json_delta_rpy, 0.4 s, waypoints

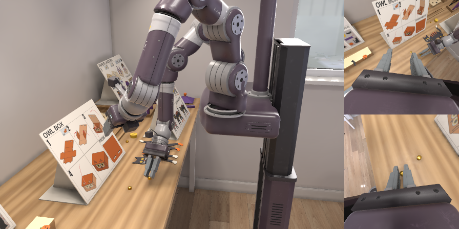R 335 98 850, 14 71 -69, 98 -19 1, 14. L 371 328 1133, 53 -52 -67, -69 -72 1, 50. Base. Camera 52 1136 1478, 17 -93 -33, -98 -18 0

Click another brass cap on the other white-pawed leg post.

{"right": {"position": {"x": 8.5, "y": -143.9, "z": 19.2}, "rotation": {"roll": 0.5, "pitch": 0.1, "yaw": -12.3}, "grip": 0.00}, "left": {"position": {"x": 0.0, "y": -1.0, "z": 0.4}, "rotation": {"roll": 0.2, "pitch": 0.1, "yaw": 0.0}}, "base": {"forward": -0.2, "left": 0.3, "turn_left": 0.0}}
